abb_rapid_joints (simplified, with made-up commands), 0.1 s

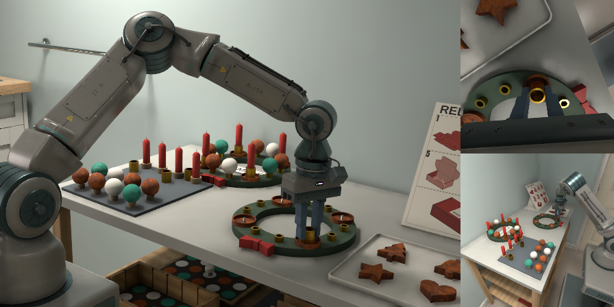R joints 2 46 -59 95 43 64 44, 467 -348 46, 0 0 -100, -89 45 0, 25. Torso joints 394. Base. Camera -449 -787 491, 79 55 -28, 58 -82 3
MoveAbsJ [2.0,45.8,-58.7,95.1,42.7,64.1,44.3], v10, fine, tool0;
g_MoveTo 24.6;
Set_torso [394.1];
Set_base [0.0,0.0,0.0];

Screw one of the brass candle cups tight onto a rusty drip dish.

MoveAbsJ [1.9,45.8,-58.8,95.1,42.8,64.2,45.0], v10, fine, tool0;
g_MoveTo 35.6;
